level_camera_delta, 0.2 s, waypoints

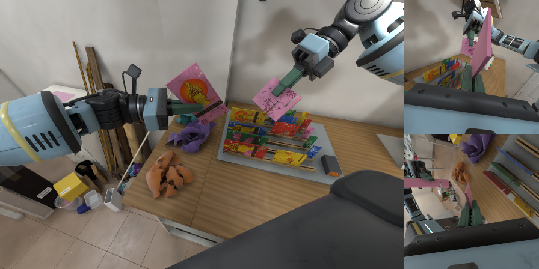R 201 214 352, -60 77 -22, 64 63 45, 3. L -12 227 309, 99 5 15, 15 0 -99, 3. Base. Camera 507, 0 73 68, 100 0 0

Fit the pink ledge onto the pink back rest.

R483484500492513509497 L500500500500500500497 B500500500
